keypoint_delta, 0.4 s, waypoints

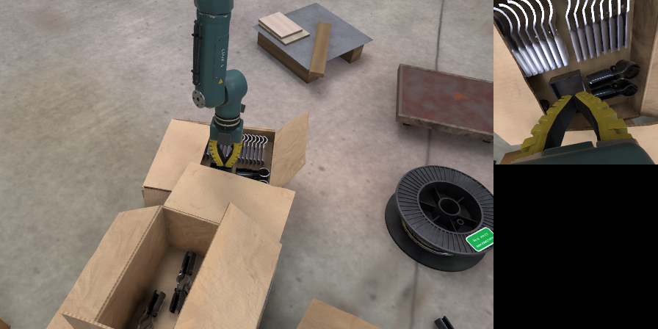R -11 862 721, -2 98 -19, 99 0 -12, 0. Base. Camera 1030, 4 77 64, 100 -6 0

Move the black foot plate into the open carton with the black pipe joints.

R498500497500500500500500500 B501500500
